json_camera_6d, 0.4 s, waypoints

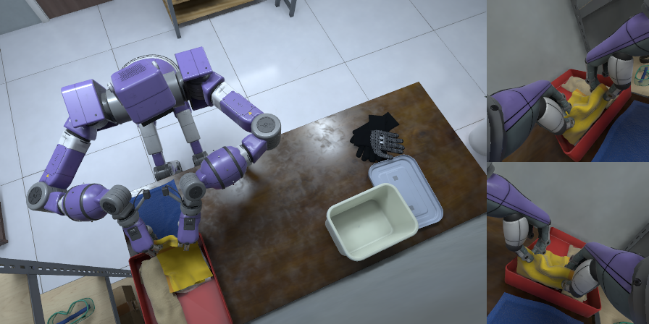R -290 274 1059, 21 42 88, 32 83 -46, 2, tips 15 40 122, 23 57 124, 6 58 124, -10 43 56. L -198 259 1064, -17 48 86, -3 -87 48, 1, tips 16 -41 122, 23 -57 125, 6 -56 124, -10 -43 55. Base. Camera 1200, 0 -35 -94
{"right": {"position": [-0.290, 0.274, 1.059], "rotation": [0.925, -0.379, -0.040, 0.318, 0.827, -0.464], "gripper": 0.002, "thumb": [0.015, 0.040, 0.122], "index": [0.023, 0.057, 0.124], "middle": [0.006, 0.058, 0.124], "ring": [-0.010, 0.043, 0.056]}, "left": {"position": [-0.198, 0.259, 1.064], "rotation": [-0.986, -0.059, -0.158, -0.025, -0.874, 0.485], "gripper": 0.001, "thumb": [0.016, -0.041, 0.122], "index": [0.023, -0.057, 0.125], "middle": [0.006, -0.056, 0.124], "ring": [-0.010, -0.043, 0.055]}, "base": [0.000, 0.000, 0.000]}

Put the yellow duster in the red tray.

{"right": {"position": [-0.278, 0.322, 1.054], "rotation": [0.909, -0.415, -0.038, 0.362, 0.830, -0.424], "gripper": 0.000, "thumb": [0.016, 0.048, 0.119], "index": [0.023, 0.052, 0.122], "middle": [0.006, 0.054, 0.122], "ring": [-0.010, 0.043, 0.056]}, "left": {"position": [-0.181, 0.302, 1.061], "rotation": [-0.983, -0.005, -0.186, -0.081, -0.889, 0.450], "gripper": 0.000, "thumb": [0.017, -0.049, 0.119], "index": [0.022, -0.053, 0.123], "middle": [0.006, -0.052, 0.122], "ring": [-0.010, -0.043, 0.055]}, "base": [0.000, 0.000, 0.000]}
